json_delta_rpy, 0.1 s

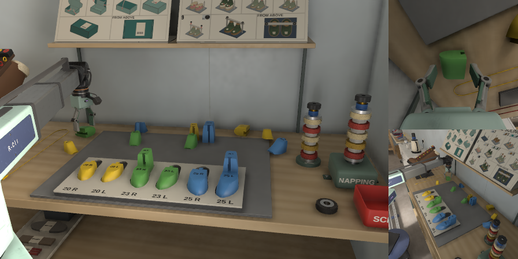R 600 635 39, -4 -2 -100, -96 -29 5, 72. Base. Camera 38 -641 532, 63 68 -37, 73 -68 -2

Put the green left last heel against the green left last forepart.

{"arm": {"position": {"x": -0.2, "y": -0.2, "z": -3.7}}}
